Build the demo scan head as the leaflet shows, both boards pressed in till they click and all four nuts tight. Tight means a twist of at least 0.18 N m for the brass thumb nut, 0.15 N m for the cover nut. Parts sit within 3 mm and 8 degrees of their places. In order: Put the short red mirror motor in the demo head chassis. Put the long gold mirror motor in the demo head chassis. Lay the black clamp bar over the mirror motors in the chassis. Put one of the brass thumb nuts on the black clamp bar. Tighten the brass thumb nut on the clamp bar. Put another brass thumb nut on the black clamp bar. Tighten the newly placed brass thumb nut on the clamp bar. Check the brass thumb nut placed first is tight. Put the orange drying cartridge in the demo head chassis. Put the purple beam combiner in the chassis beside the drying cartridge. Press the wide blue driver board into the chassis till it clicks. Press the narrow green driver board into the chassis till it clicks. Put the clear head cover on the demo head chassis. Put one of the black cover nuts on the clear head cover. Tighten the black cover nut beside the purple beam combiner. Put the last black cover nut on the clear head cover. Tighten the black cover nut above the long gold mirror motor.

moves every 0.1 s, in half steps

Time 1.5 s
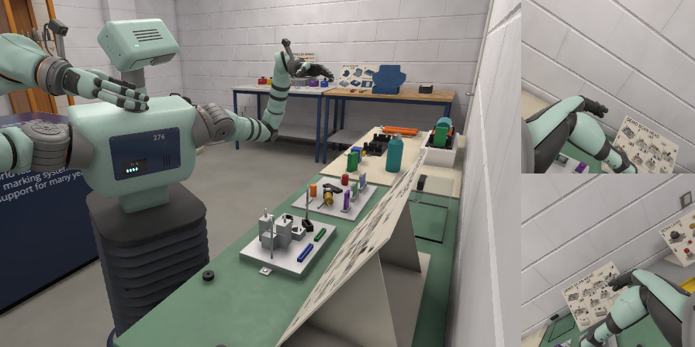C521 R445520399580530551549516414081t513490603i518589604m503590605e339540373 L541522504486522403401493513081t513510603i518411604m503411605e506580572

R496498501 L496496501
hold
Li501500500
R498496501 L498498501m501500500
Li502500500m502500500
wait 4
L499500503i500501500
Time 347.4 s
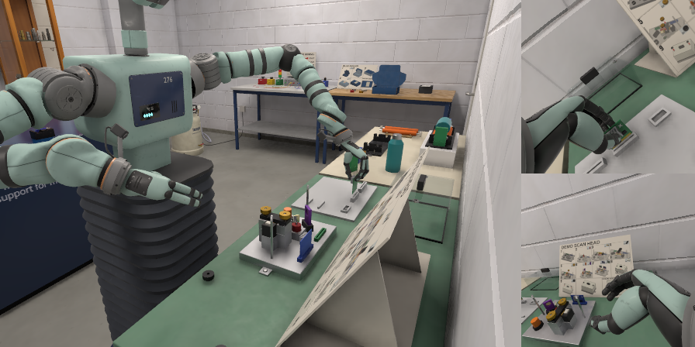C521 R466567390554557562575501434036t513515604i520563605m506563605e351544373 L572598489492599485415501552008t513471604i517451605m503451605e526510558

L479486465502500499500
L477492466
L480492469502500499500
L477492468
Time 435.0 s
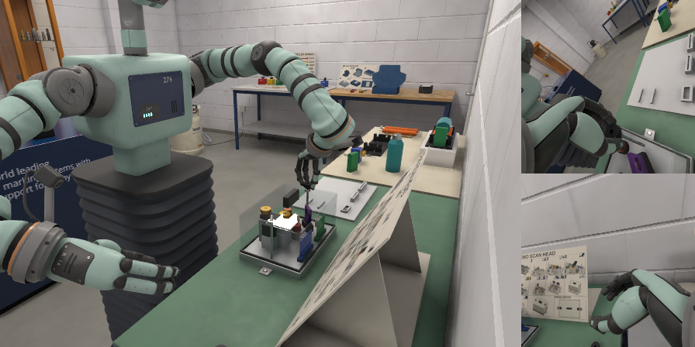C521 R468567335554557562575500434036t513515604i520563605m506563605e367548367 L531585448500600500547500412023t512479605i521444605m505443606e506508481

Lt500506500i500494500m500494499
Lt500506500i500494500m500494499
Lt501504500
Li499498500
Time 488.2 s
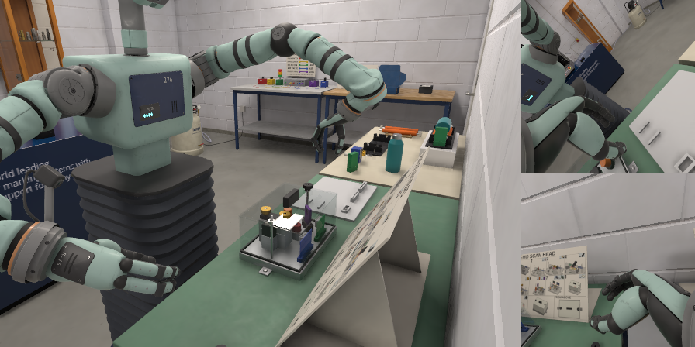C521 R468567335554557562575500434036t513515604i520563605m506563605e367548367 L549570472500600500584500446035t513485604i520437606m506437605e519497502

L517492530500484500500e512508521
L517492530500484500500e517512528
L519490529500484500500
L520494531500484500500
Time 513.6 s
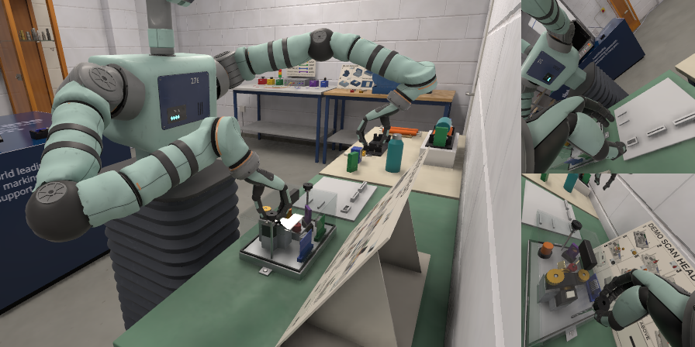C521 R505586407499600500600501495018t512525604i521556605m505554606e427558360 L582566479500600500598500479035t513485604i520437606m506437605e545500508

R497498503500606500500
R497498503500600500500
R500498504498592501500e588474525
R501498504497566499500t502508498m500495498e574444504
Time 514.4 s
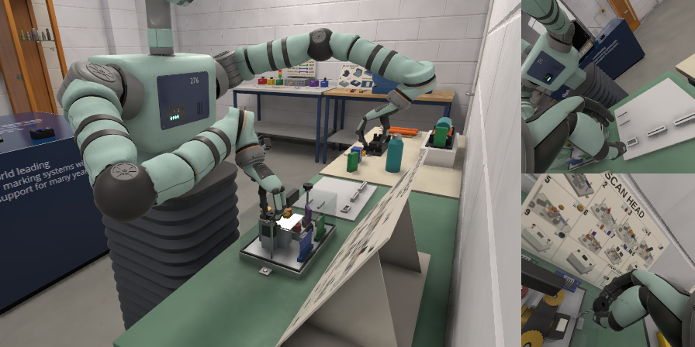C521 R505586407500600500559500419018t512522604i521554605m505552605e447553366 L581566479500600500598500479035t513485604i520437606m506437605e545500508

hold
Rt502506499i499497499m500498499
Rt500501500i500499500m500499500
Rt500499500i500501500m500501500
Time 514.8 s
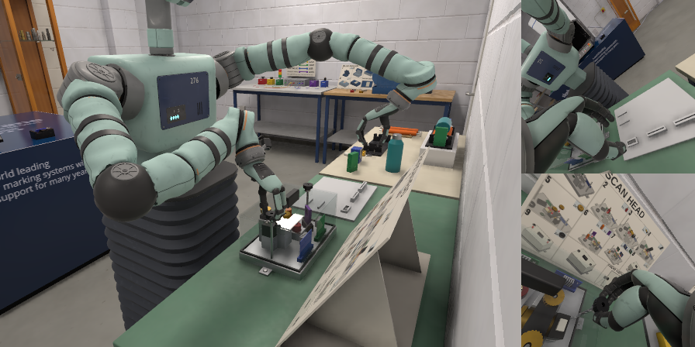C521 R505586407500600500559500419019t512522605i521554605m505552605e448553366 L581566479500600500598500479035t513485604i520437606m506437605e545500508

Rt500499500i500502500m500502500
Rt501498500i500502500m500502500
Rt501498500i500503500m500503500
Rt501493500i500507500m500510500
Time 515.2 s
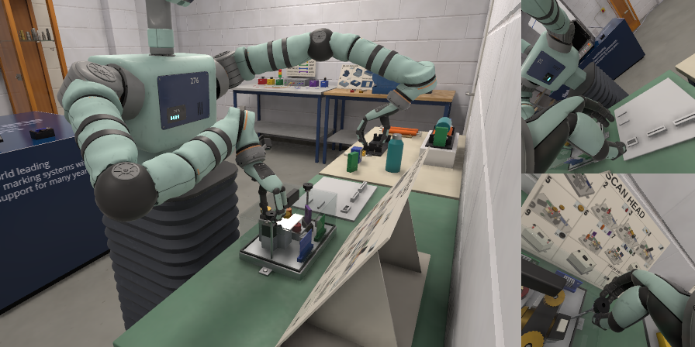C521 R506586407500600500559500419023t512519605i521556605m505555606e448553366 L581566479500600500598500479035t513485604i520437606m506437605e545500508

Rt501494500
Rt500497500i499505500m500506500
hold
R496498501500486500500t500501500e487512499
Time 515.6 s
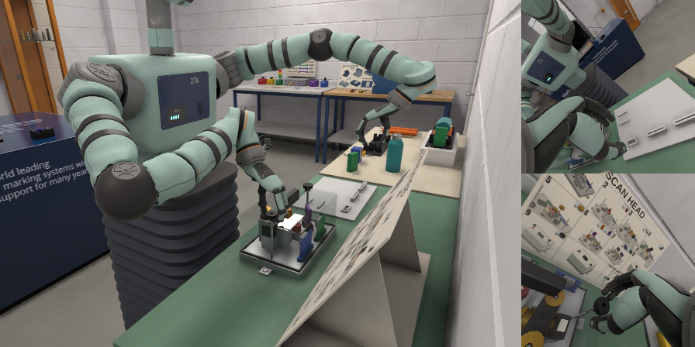C521 R506586407500600500559500419036t512514605i520563605m506563606e448553366 L581566479500600500598500479035t513485604i520437606m506437605e545500508

R494498502500450500500e455514483
R494498502500418500500
R494496502499402498500
R494496500501396497500
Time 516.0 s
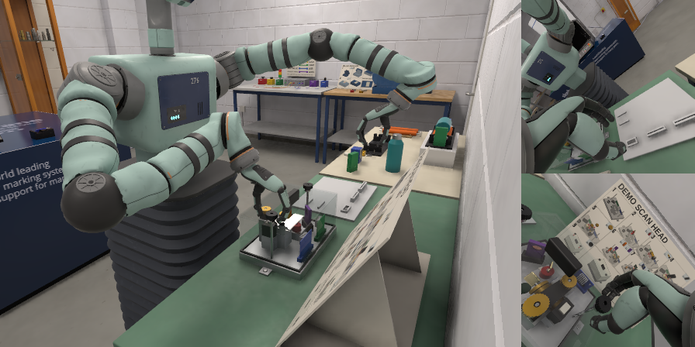C521 R505586407499600500592501461036t512515605i520563605m505563606e435555361 L581566479500600500598500479035t513485604i520437606m506437605e545500508

R496496500502392499500
R499496498501392497500
R501494497501392497500
R501496497502394499500
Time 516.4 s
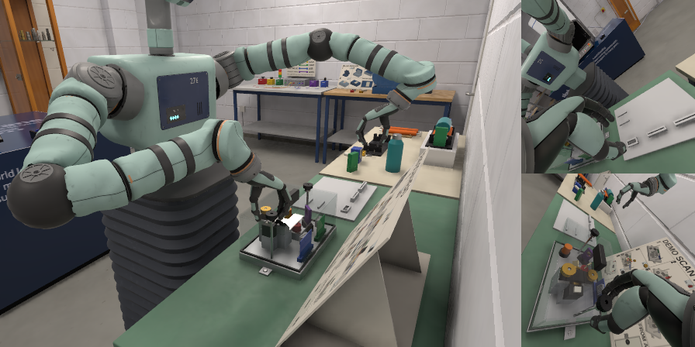C521 R504586407499600499591501541036t512515605i520563605m505563606e424548355 L581566479500600500598500479035t513485604i520437606m506437605e545500508

R501494497504394499500
R502496499504394500500e544500509
R503496501503394501500
R501494502500392500500
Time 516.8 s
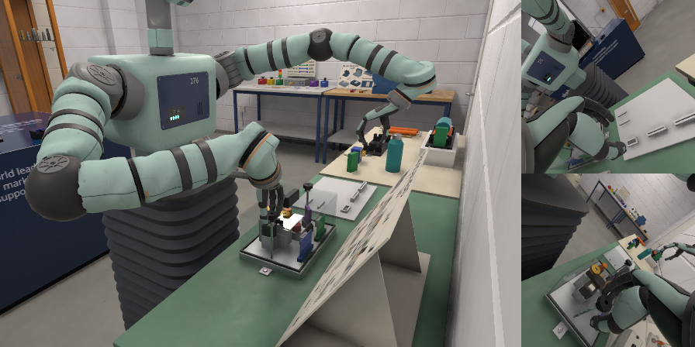C521 R505586406500600500534500594036t512515605i520563605m505563606e433546356 L581566479500600500598500479035t513485604i520437606m506437605e545500508

R501494502500392500500
R501496504501394502500
R501496504501394502500
R501496504500392500500
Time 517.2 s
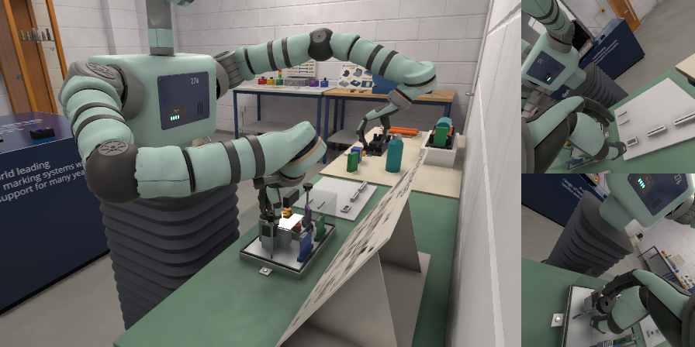C521 R506586406500600501455499589036t512515605i520563605m505563606e450542363 L581566479500600500598500479035t513485604i520437606m506437605e545500508

R500496504498392501500
R500496504497392499500e572452544
R500496504497394499500e564436540
R499494503498394501500e555428539
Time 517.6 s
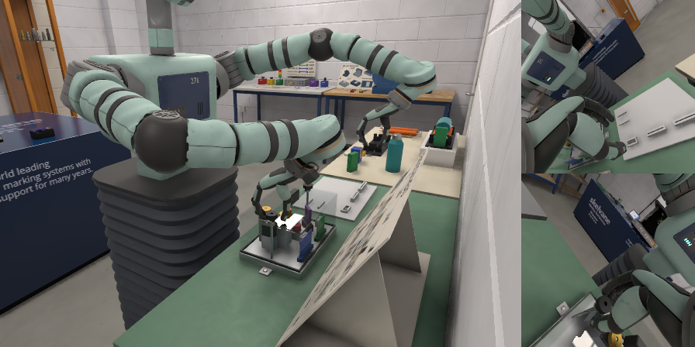C521 R506586407501600500404500528036t512515605i520563605m505563606e465532372 L581566479500600500598500479035t513485604i520437606m506437605e545500508

R497494503498394501500e546430538
R497496503497394499500e533438532
R496496501500394500500e522452524
R496496501500394500500e508472510
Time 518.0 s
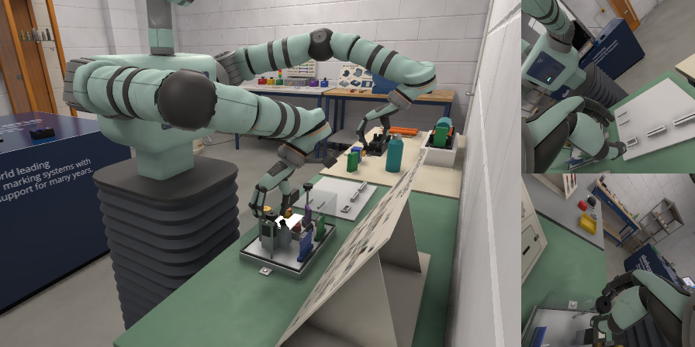C521 R506586407500600500414500449036t512515605i520563605m505563606e472519378 L582566479500600500598500479035t513485604i520437606m506437605e545500508

R496496501500396500500e496490495
R494498500500396500500e488504485
R493498498500394500500
R495498498500398500500
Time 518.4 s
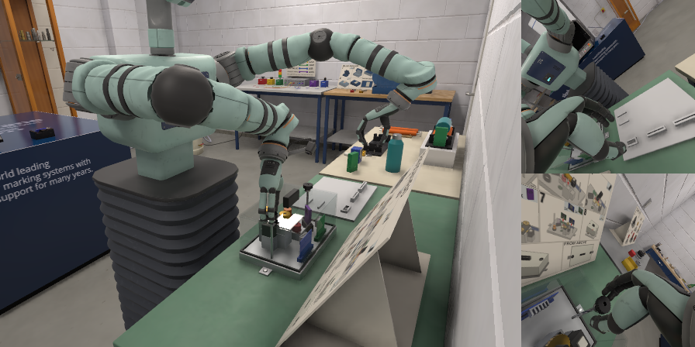C521 R506586407500600500468500405036t512515605i520563605m505563606e469520375 L581566479500600500598500479035t513485604i520437606m506437605e545500508

R497498497499416498500
R497498497499434498500
R498498501500440500500e442606475
R498498501500454500500e434634490
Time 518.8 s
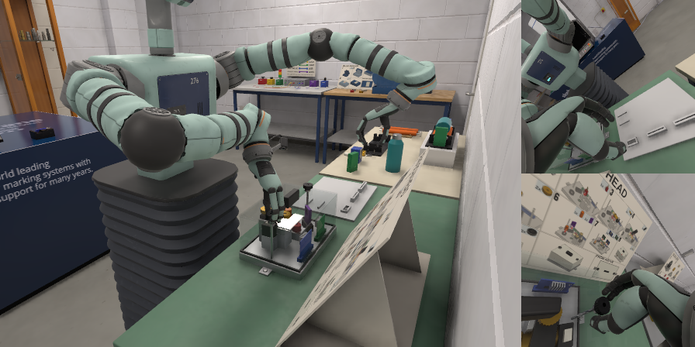C521 R506586408499600500535500406036t512515605i520563605m505563606e458536367 L581566479500600500598500479035t513485604i520437606m506437605e545500508

R496500495499480498500
hold
hold
hold
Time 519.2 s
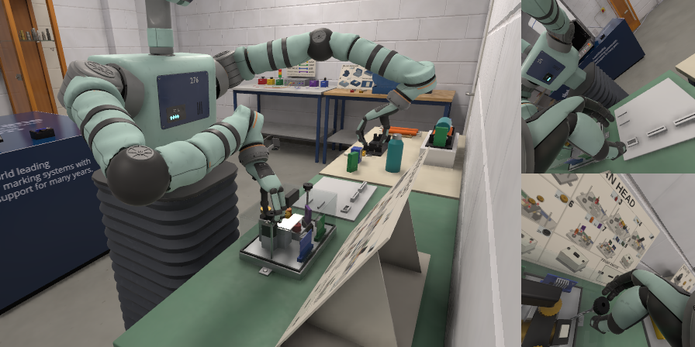C521 R505586407500600500544500410036t512515605i520563605m505563606e453547367 L581566479500600500598500479035t513485604i520437606m506437605e545500508

hold
hold
hold
hold
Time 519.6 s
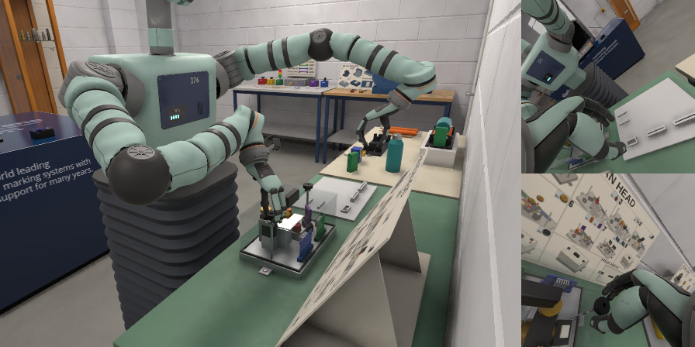C521 R505586407500600500543500410036t512515605i520563605m505563606e453547367 L581566479500600500598500479035t513485604i520437606m506437605e545500508

hold
hold
hold
R498494501t500503500i500498500m500497500
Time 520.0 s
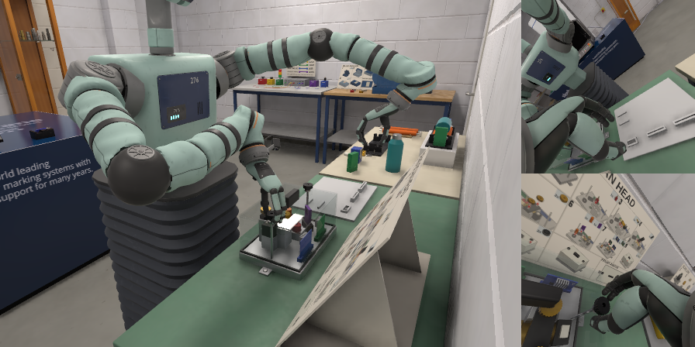C521 R505586407500600500543500410036t512515605i520563605m505563606e453547367 L581566479500600500598500479035t513485604i520437606m506437605e545500508

R497492503502500499500t500506500i500495500m500494500
Ri500495500
Rt500505500i500495500m500494500
Rt500505500i500495500m500494500
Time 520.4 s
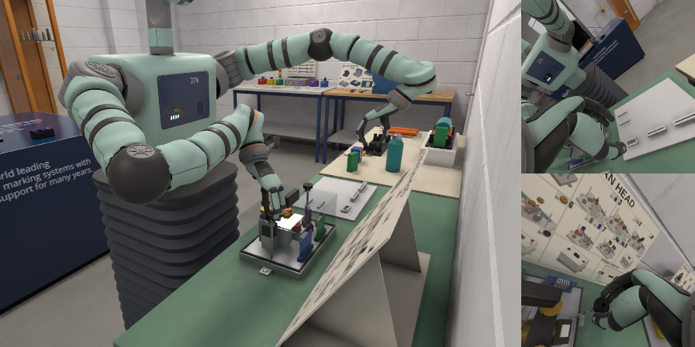C521 R505585407500600501543500410024t513521605i520558605m505557606e453546367 L581566479500600500598500479035t513485604i520437606m506437605e545500508

Rt500505500i500495500m500494500
Rt500499500i500495500m500499500
R498498501500506500500t500503499i500498499m500497498
R498500505501544502500t501508498i499497499m500496498e552418508
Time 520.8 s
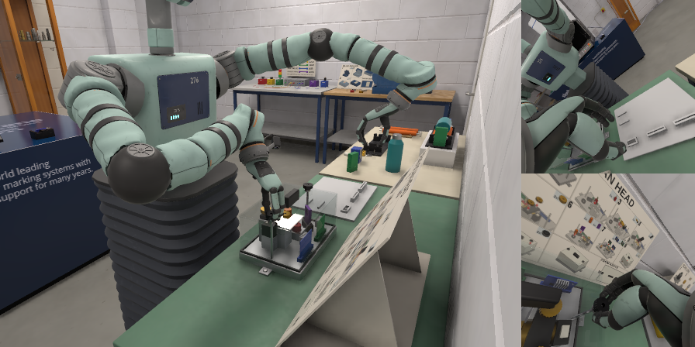C521 R506585407500600501542500409021t512521605i520555606m505555606e454545367 L581566479500600500598500479035t513485604i520437606m506437605e545500508

R498498505501584502500t501511497m500495498
R500494504500604500500t501508498i499496499
R500494504500608500500t501508498i499495499
R499494503501608502500t502509498m499493498
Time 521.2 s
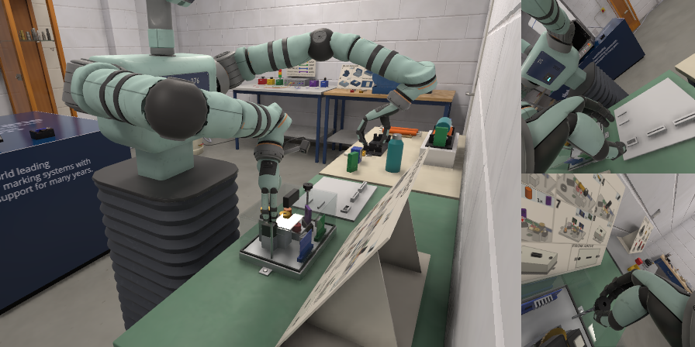C521 R506586407501600500472501404019t512524604i520556606m506555606e469521375 L582566479500600500598500479035t513485604i520437606m506437605e545500508

R501494502501608502500i499494498m499492497
R501494502500606500500
R500494500500606500500i499493498m500493497
R500494500500606500500e495506493
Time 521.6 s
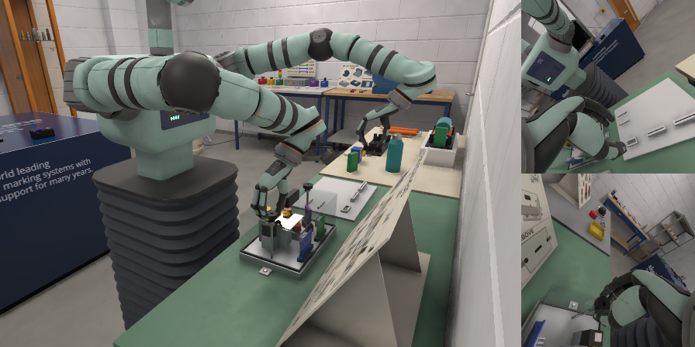C521 R506586407500600500411500455019t513524604i520556605m505555606e473514380 L581566479500600500598500479035t513485604i520437606m506437605e545500508

R499496498500606500500
R499496498502608499500
R499494498501608497500
R499494496500606500500
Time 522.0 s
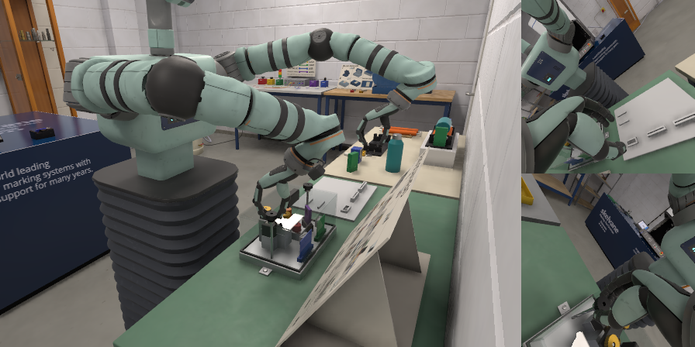C521 R506586407501600499406501534019t513524604i520556605m505555605e468515373 L581566479500600500598500479035t513485604i520437606m506437605e545500508

R499496496502606499500e444518448
R497496497502608499500e428532439
R496496495502608499500
R494496496502606499500
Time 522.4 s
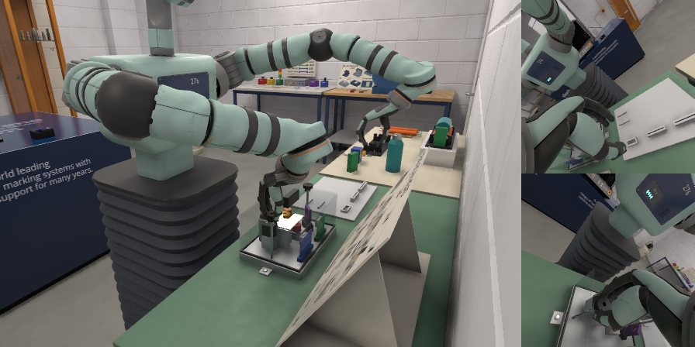C521 R506586407500600499460501592019t513524604i520556605m505555605e454519361 L581567479500600500598500479035t513485604i520437606m506437605e545500508

R495494498500606500500
R495496498500608500500e431472468
R495496498501604497500
R493496498501590497500
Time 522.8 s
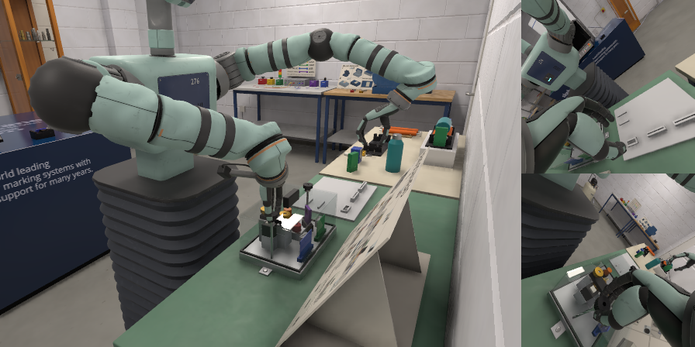C521 R506586407499600499538502592019t513524604i520556605m505555605e439513354 L581566479500600500598500479035t513485604i520437606m506437605e545500508

R493496498501576497500
R494496500499568498500
R492496501500560500500
R491496503503556501500e486518490
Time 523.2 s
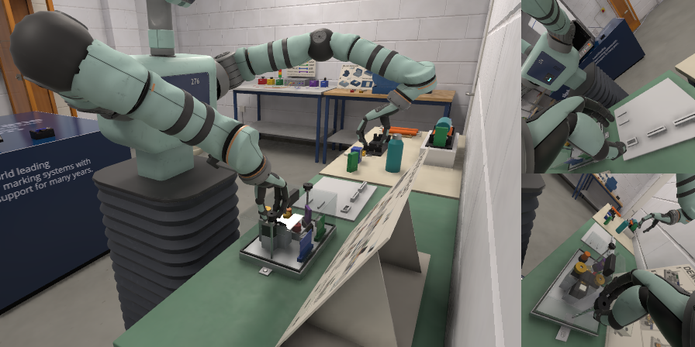C521 R505586407499600499580501560019t513525604i520556605m505555606e438501356 L582566479500600500598500479035t513485604i520437606m506437605e545500508

R493496503502556499500e471562479
R492496501499560498500e481562484
R492498501497578499500e504554494
R494496502499598498500
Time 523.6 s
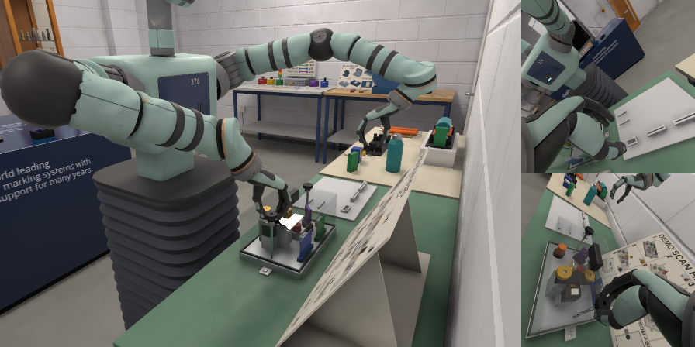C521 R505586407498600500599502515019t513526604i521557606m505556606e435513353 L582566479500600500598500479035t513485604i520437606m506437605e545500508

R497496503499606498500t500506498i498492498
R499496503499606498500
R499496503497606499500
R498496501498600501500e594478559
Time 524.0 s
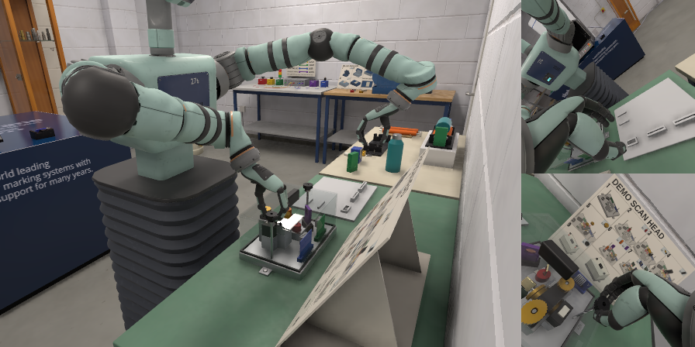C521 R505586407500600502579501439019t513524604i520556605m505555605e451517360 L581566479500600500598500479035t513485604i520437606m506437605e545500508

R498496501497562499500t500509498m500494498
hold
hold
R496496500498500501500
